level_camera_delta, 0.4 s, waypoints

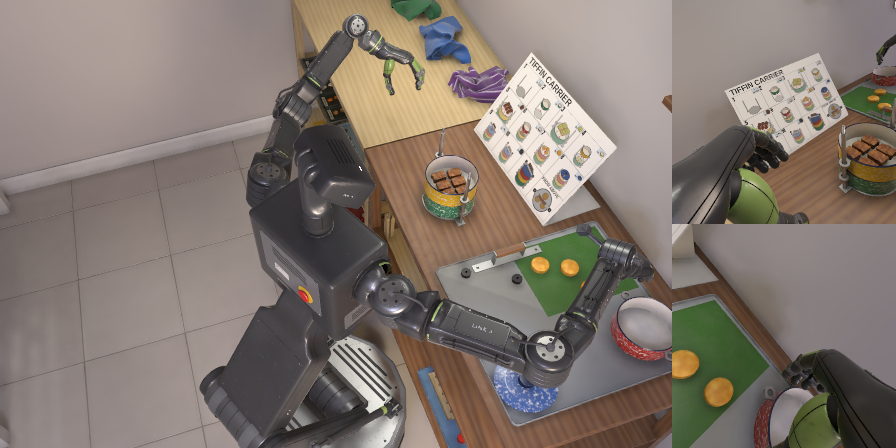R 632 1320 808, 0 100 -6, 83 3 55, 84, tips 15 -3 124, 21 96 125, 4 96 125, -12 97 121, -28 98 106. L 155 1217 1406, 19 89 -42, -98 18 -6, 60, tips 15 -9 125, 21 -85 125, 4 -84 125, -12 -85 122, -27 -87 109. Base. Camera 2286, -3 80 60, 100 4 0

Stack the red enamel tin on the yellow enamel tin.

R572552434506494503501t500500500i500501500m500500500l500500500 L500500500t500500500i500500500m500500500r500500500l500500500 B500500500
